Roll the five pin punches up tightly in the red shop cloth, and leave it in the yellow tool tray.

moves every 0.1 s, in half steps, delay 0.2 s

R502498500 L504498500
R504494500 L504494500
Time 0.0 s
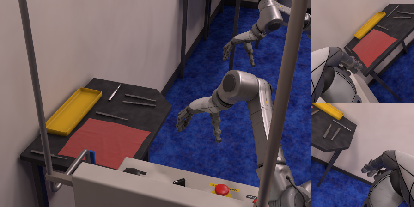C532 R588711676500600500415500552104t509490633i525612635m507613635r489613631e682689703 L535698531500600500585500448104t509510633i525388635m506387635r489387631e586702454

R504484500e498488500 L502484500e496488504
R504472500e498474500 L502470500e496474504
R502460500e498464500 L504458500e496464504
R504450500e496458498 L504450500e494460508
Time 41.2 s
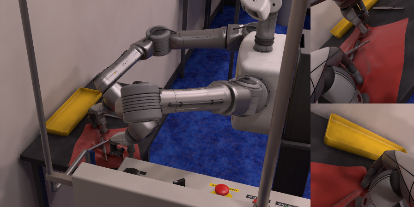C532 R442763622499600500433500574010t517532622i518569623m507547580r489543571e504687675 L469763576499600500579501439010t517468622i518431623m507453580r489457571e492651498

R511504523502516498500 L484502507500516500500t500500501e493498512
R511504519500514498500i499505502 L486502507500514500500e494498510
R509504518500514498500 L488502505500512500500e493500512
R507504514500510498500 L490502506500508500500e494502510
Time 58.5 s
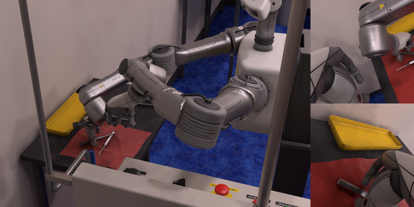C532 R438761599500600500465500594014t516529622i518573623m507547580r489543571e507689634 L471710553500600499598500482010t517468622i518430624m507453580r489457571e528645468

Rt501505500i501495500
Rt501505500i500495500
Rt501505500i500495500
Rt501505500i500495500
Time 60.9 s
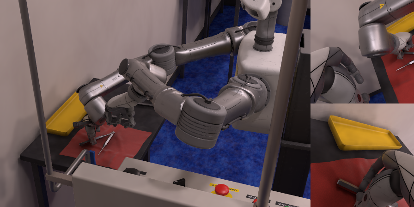C532 R438759599500600500465500594000t518540623i519562624m507548568r489546561e507688635 L471710553500600499598500482010t517468622i518430624m507453580r489457571e528645468

R504458502
R504466500
R504482502
hold
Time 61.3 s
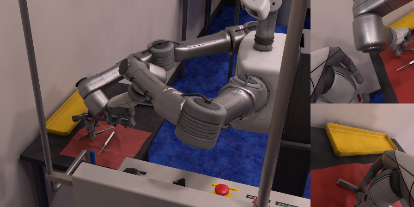C532 R438752599500600500465500594000t518540623i519562624m507548568r489546561e506684637 L471710553500600499598500482010t517468622i518430624m507453580r489457571e528645468

hold
hold
R508498500494490498500
R514498501490476496500
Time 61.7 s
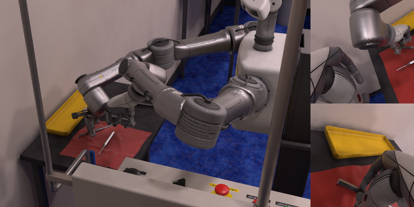C532 R438751599500600500465500594000t518540623i519562624m507548568r489546561e506683637 L471710553500600499598500482010t517468622i518430624m507453580r489457571e528645468

R518498501484462493500e485482569
R522500501480454491500e486482579
R524500501478450491500e490496584
R522500499476446489500e496506582 Le500494502
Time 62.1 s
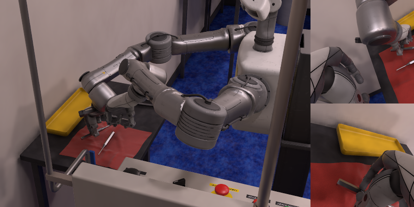C532 R441751598506599491443511581000t518540623i519562624m507548568r489546561e503681652 L471710553500600499598500482010t517468622i518430624m507453580r489457571e528646468

R518502499476446489500e499516572
R516504499478450491500
R516512499482460493500 L502500500
R518520499486472495500
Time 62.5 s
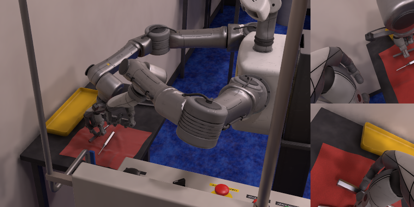C532 R445752597519596480418526551000t518540623i519562624m507548568r489546561e503683668 L471710553500600500598500482010t517468622i518430624m507453580r489457571e529646468

R514526499492486496500
R508528500
R504520500
R502512500t501508497i501493497
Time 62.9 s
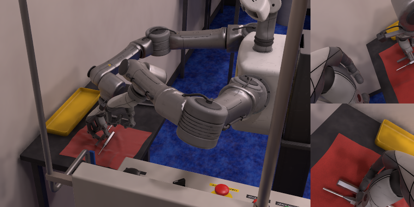C532 R448758597524594478413531538000t518540623i519562624m507548568r489546561e504688672 L471710553500600500598500482010t517468622i518430624m507453580r489457571e529646468

Rt500503499i500498499
Rt500499500i500501500
hold
Rt500499500i500501500
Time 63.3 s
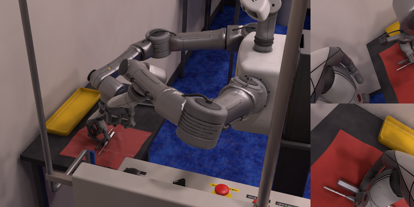C532 R448760596524594477413532538000t518540623i519563624m507548568r489546561e504689672 L471710553500600499598500482010t517468622i518430624m507453580r489457571e529646468

Rt500497500i500501500m500500501r500500501
Rt499495500i499504500m500499506r500498505
Rm500498508r500499506
Rm499499508r500499506
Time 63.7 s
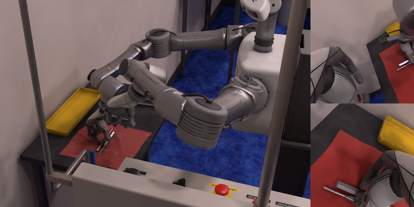C532 R448760597524594477413532538003t517537623i519564624m507548570r489545562e504689672 L471710553500600499598500482010t517468622i518430624m507453580r489457571e529646468

Rm499500506r500499506
Rm500500502
Rm500500502
Rm500501502
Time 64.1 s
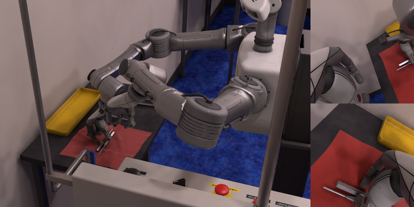C532 R448760597524594477413532538006t517535623i518568624m507546578r489543570e504689672 L471710553500600499598500482010t517468622i518430624m507453580r489457571e529646468

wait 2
R504472502t500497500i500502500
R504446504t499495500i499505500
R503428518502506502500
R502424534504516500500
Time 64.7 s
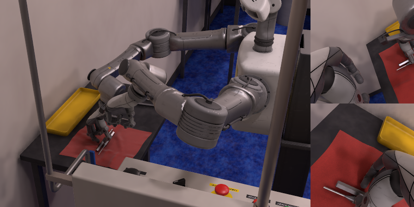C532 R448756597524594477413531538009t517533623i518569624m507547580r489543571e504686673 L471710553500600499598500482010t517468622i518430624m507453580r489457571e529646468

R502444542508532500500
R504470544510548498500
R504486548512554499500
R504492552514554499500
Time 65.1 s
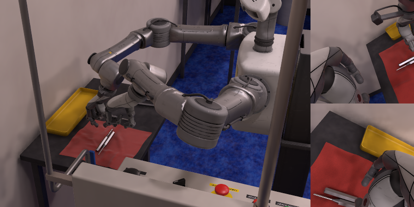C532 R448743604519595477421529554014t516530623i517573624m507547580r489543571e504677676 L471710553500600499598500482010t517468622i518430624m507453580r489457571e529646468

R505496556514554499500
R505498558514556499500
R503500560514556499500e497508488
R503500560516556499500e500508490
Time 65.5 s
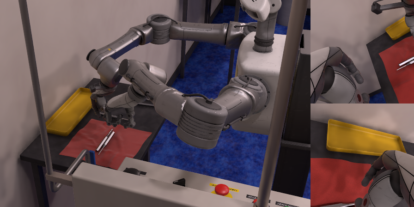C532 R448742615511597479450523583014t516530623i517573624m507547580r489543571e504674676 L471710553500600500598500482010t517468622i518430624m507453580r489457571e529646468

R503500560516556499500e499488482
R503500558514554501500e499470480
R503498558514554501500e499470478
R503500556514556499500e499484474
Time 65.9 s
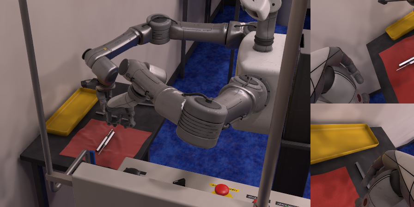C532 R448742628504599486488514598014t516530623i517573624m507547580r489543571e504672674 L471710553500600499598500482010t517468622i518430624m507453580r489457571e529645468

R502502550514554499500e498496468
R502506544514550499500e498502466
R502512540510540500500e497512480
R502522538506528500500e496524492
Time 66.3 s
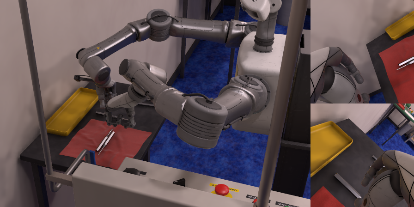C532 R448743640501600495529504596014t516530623i517573624m507547580r489543571e503669669 L471710553500600499598500482010t517468622i518430624m507453580r489457571e529645468

R503532528504516500500e496532494
R503538514
R504524504
hold
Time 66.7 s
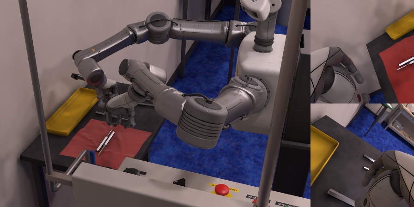C532 R448748646500600500546500589014t516530623i517573624m507547580r489543571e503672669 L471710553500600499598500482010t517468622i518430624m507453580r489457571e529645468

hold
hold
R500516500
R498532500
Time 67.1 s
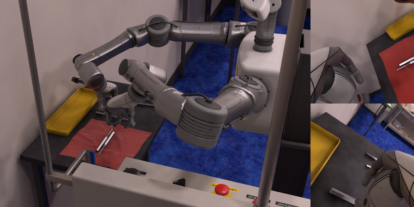C532 R448751646500600500546500589014t516530623i517573624m507547580r489543571e503674669 L471710553500600500598500482010t517468622i518430624m507453580r489457571e529645468

R500540500
R500538500500502500500
R502532500
R504522502
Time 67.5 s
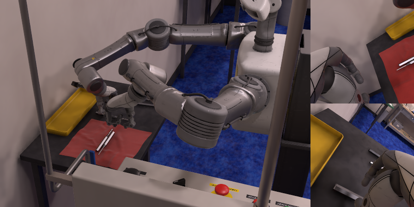C532 R447758646500600500546500589014t516530623i517573624m507547580r489543571e503680666 L471710553500600499598500482010t517468622i518430624m507453580r489457571e529645468

R504510502
hold
hold
Rt500503500i500497500
